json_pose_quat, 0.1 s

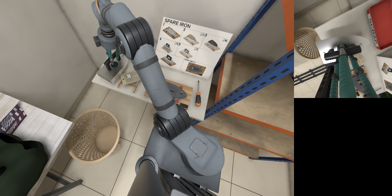R 399 567 178, 4 18 -98, 95 31 9, 39. Base. Camera -5 191 759, 37 14 -92, 36 -93 0
{"arm": {"position": [0.399, 0.567, 0.178], "rotation": [0.038, -0.582, -0.808, -0.085], "gripper": 0.039}, "base": [0.000, 0.000, 0.000]}

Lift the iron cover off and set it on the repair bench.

{"arm": {"position": [0.399, 0.594, 0.170], "rotation": [0.046, -0.547, -0.832, -0.085], "gripper": 0.028}}
